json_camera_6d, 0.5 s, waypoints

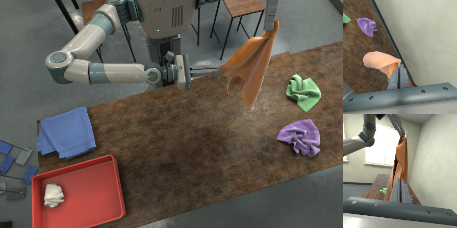R 185 -172 863, 100 -6 6, 8 91 -41, 3. L 307 -278 700, 3 90 44, -10 44 -89, 4. Base. Camera 1238, -4 -40 -91
{"right": {"position": [0.185, -0.172, 0.863], "rotation": [0.031, -0.414, -0.910, 0.082, 0.908, -0.410], "gripper": 0.003}, "left": {"position": [0.307, -0.278, 0.700], "rotation": [0.994, 0.014, -0.107, -0.102, 0.442, -0.891], "gripper": 0.004}, "base": [0.000, 0.000, 0.000]}

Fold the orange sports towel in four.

{"right": {"position": [0.154, -0.176, 0.847], "rotation": [0.264, -0.446, -0.855, 0.104, 0.894, -0.435], "gripper": 0.000}, "left": {"position": [0.318, -0.275, 0.713], "rotation": [0.994, 0.012, -0.106, -0.101, 0.441, -0.892], "gripper": 0.000}, "base": [0.000, 0.000, 0.000]}
